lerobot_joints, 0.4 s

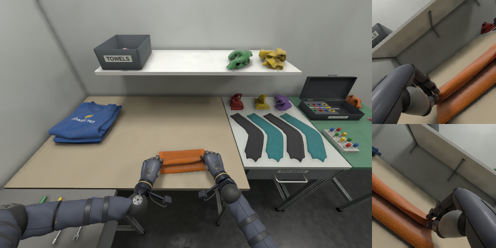R joints -5 12 -22 101 -20 -11 29, 541 -88 39, 67 22 -71, 67 22 70, 0, tips 15 41 125, 22 54 127, 2 51 126, -13 47 122, -28 49 110. L joints 37 45 -91 109 -48 -63 107, 507 122 39, 65 -11 -75, -74 12 -66, 0, tips 13 -47 121, 18 -59 126, 4 -55 124, -13 -50 122, -27 -52 109. Torso joints 739. Base. Head 0 43. Camera 133 0 656, 73 0 -68, 0 -100 0
{"right_j1.pos": -5.3, "right_j2.pos": 12.4, "right_j3.pos": -21.9, "right_j4.pos": 101.2, "right_j5.pos": -19.5, "right_j6.pos": -11.1, "right_j7.pos": 29.4, "right_grip.pos": 0, "right_thumb_x.pos": 15.4, "right_thumb_y.pos": 40.6, "right_thumb_z.pos": 124.9, "right_index_x.pos": 21.9, "right_index_y.pos": 53.8, "right_index_z.pos": 126.6, "right_middle_x.pos": 2.4, "right_middle_y.pos": 50.8, "right_middle_z.pos": 125.8, "right_ring_x.pos": -12.8, "right_ring_y.pos": 46.9, "right_ring_z.pos": 121.9, "right_little_x.pos": -28.0, "right_little_y.pos": 48.8, "right_little_z.pos": 109.7, "left_j1.pos": 37.0, "left_j2.pos": 44.6, "left_j3.pos": -91.1, "left_j4.pos": 109.4, "left_j5.pos": -47.8, "left_j6.pos": -63.5, "left_j7.pos": 107.4, "left_grip.pos": 0, "left_thumb_x.pos": 12.9, "left_thumb_y.pos": -46.8, "left_thumb_z.pos": 121.2, "left_index_x.pos": 18.2, "left_index_y.pos": -59.3, "left_index_z.pos": 126.3, "left_middle_x.pos": 3.8, "left_middle_y.pos": -54.6, "left_middle_z.pos": 124.4, "left_ring_x.pos": -12.6, "left_ring_y.pos": -49.7, "left_ring_z.pos": 121.9, "left_little_x.pos": -27.5, "left_little_y.pos": -52.4, "left_little_z.pos": 109.3, "t1.pos": 738.7, "forward.pos": 0.0, "left.pos": 0.0, "turn_left.pos": 0.0, "pan.pos": -0.1, "tilt.pos": 42.9}

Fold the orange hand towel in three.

{"right_j1.pos": -5.9, "right_j2.pos": 12.5, "right_j3.pos": -21.7, "right_j4.pos": 101.8, "right_j5.pos": -19.5, "right_j6.pos": -11.1, "right_j7.pos": 29.3, "right_grip.pos": 0, "right_thumb_x.pos": 19.4, "right_thumb_y.pos": 77.6, "right_thumb_z.pos": 104.8, "right_index_x.pos": 18.9, "right_index_y.pos": 30.8, "right_index_z.pos": 115.7, "right_middle_x.pos": 4.8, "right_middle_y.pos": 41.0, "right_middle_z.pos": 119.5, "right_ring_x.pos": -12.7, "right_ring_y.pos": 47.6, "right_ring_z.pos": 121.9, "right_little_x.pos": -27.9, "right_little_y.pos": 49.6, "right_little_z.pos": 109.6, "left_j1.pos": 36.8, "left_j2.pos": 44.9, "left_j3.pos": -91.1, "left_j4.pos": 109.8, "left_j5.pos": -47.9, "left_j6.pos": -63.6, "left_j7.pos": 107.3, "left_grip.pos": 0, "left_thumb_x.pos": 19.3, "left_thumb_y.pos": -71.7, "left_thumb_z.pos": 107.4, "left_index_x.pos": 19.2, "left_index_y.pos": -36.8, "left_index_z.pos": 116.9, "left_middle_x.pos": 4.9, "left_middle_y.pos": -46.3, "left_middle_z.pos": 120.3, "left_ring_x.pos": -12.6, "left_ring_y.pos": -49.7, "left_ring_z.pos": 122.0, "left_little_x.pos": -27.5, "left_little_y.pos": -52.3, "left_little_z.pos": 109.3, "t1.pos": 738.7, "forward.pos": -0.2, "left.pos": 0.0, "turn_left.pos": 0.0, "pan.pos": 0.1, "tilt.pos": 43.0}
